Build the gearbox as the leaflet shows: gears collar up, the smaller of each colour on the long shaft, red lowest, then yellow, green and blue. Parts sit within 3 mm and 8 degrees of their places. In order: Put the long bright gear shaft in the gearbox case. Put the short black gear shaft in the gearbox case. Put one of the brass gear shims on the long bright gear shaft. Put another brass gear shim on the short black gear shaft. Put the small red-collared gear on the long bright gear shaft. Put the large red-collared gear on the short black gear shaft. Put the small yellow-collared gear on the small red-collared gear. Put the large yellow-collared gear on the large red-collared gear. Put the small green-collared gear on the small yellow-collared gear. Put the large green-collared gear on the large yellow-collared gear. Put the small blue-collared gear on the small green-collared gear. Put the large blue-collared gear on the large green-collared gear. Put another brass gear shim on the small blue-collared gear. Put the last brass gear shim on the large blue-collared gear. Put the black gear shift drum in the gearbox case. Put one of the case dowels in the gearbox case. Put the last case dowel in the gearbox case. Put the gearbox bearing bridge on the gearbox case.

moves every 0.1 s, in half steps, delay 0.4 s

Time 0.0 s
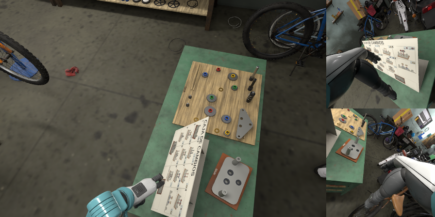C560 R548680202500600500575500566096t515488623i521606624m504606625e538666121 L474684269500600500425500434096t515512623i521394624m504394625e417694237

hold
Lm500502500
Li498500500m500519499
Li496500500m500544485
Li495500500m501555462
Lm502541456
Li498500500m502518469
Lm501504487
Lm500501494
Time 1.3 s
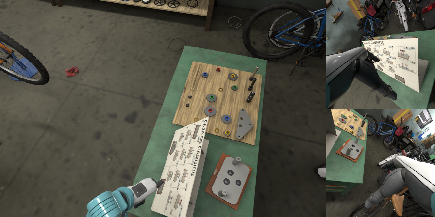C560 R548680202500600500575500566096t515488623i521606624m504606625e538666121 L474684269500600500425500434072t515512623i516395624m506456578e417694237

L498502502t500489499i499514492
Lt500489494i500513485
Lt500488485i501511485
Lt500489484i501510491
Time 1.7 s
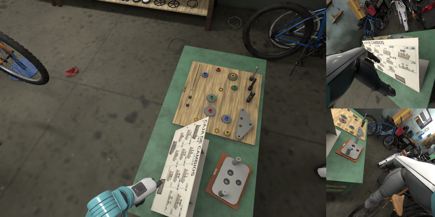C560 R548680201500600500575500566096t515488623i521606624m504606625e538666121 L474685270500600500425500434059t515504624i516404625m506456574e416694238

Lt500491488i501510497
Lt501489495i500506500 B498502496
Lt502490498i501505500 B495506490
L498500500t501496500i501504500 B492511482
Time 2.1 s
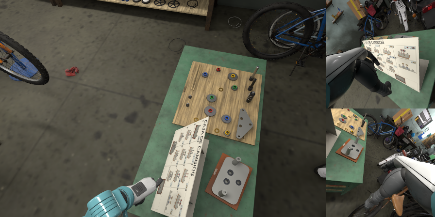C560 R548680201500600500575500566096t515488623i521606624m504606625e538666121 L474685270500600500425500434034t516488615i516422609m506456574e415694239

B488517474
Lt500501500i500502500 B485522466
Lt500498500 B482526459
Lt500497500 B479529453
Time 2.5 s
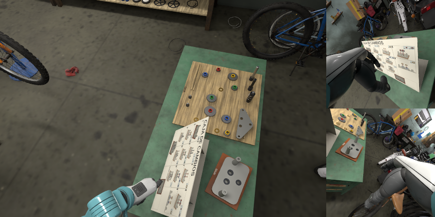C560 R546680199500600500576500564096t515488623i521606624m504606625e535666120 L474685270500600500424500435018t517476607i517431608m506456574e415694239

Lt500500499i500502499 B476533447
Lt500498498i500504498m500500499 B474537441
Lt500500499i500501500m500500501 B473541435
Lt500497500i500501500m500500499 B471544431
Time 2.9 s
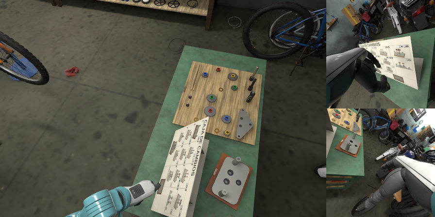C560 R536680190500600500583500555096t515488623i521606624m504606625e518666113 L472685268500600500417500444015t517475607i517433608m506457574e410694244

Lt500499501i499498501m500500501 B469547428
B468548425
Li500498500 B467550422
B467551420
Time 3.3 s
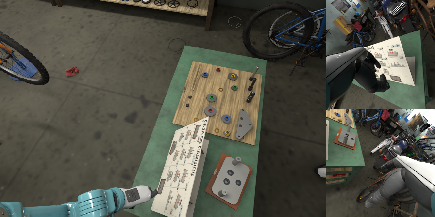C560 R517680176500600500592500539096t515488623i521606624m504606625e486666103 L469685264500600500408500461013t517474606i518435607m506457574e404694252

B467552419
B466551419
B466551420
B467550422
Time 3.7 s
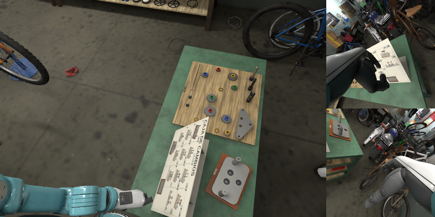C560 R489680164500600500599500516096t515488623i521606624m504606625e444666101 L464685261500600500401500484013t517473606i517433608m506457574e398694265

B468549424
B469546427
B471544431
B473541436
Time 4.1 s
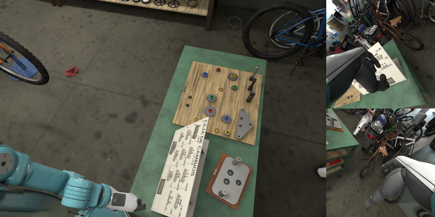C560 R458680159500600500600500491096t515488623i521606624m504606625e398666109 L458685260500600501400500509013t517473606i518433607m506457574e395694279

B474538440
B476534446
B479530452
B482526458
